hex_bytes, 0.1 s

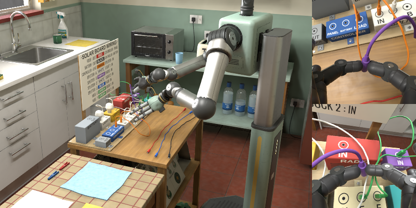R -137 790 2193, -68 55 49, 38 -31 87, 5, tips 0 -14 129, 23 78 145, 0 9 131, -23 78 145. L -66 810 1848, -68 70 23, 53 25 81, 5, tips 0 14 129, 23 -78 145, 0 -9 131, -23 -77 145. Base. Camera 947, 0 37 93, 100 -1 0

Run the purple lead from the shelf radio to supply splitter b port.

86E7A288582D8628C2FFE80080080080080080080080080080080080086085784980489074DFFF800800800800800800800800800800800800800800800
